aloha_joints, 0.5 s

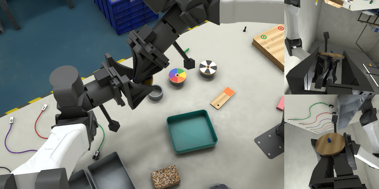R joints 38 6 95 37 44 -31, 320 37 203, -7 86 -51, -99 -2 10, 5. L joints 23 -7 142 -42 25 3, 318 20 184, 4 -100 -2, 99 4 -11, 59. Camera -22 172 710, 50 -21 -84, -48 -87 -7
[0.406, -0.114, 2.472, -0.734, 0.443, 0.057, 0.78, 0.661, 0.102, 1.652, 0.647, 0.769, -0.544, 0.06]

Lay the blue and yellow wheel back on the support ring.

[0.420, -0.197, 2.472, -0.656, 0.533, 0.123, 0.72, 0.696, 0.053, 1.650, 0.629, 0.859, -0.511, 0.00]
